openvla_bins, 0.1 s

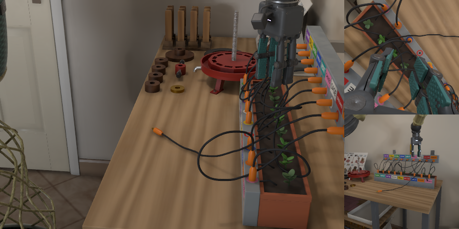R 217 -88 1003, -1 90 43, -46 -39 80, 40. Base. Camera 642, 0 -89 -45

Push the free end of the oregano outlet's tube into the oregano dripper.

113 124 141 129 105 117 99 128 128 128
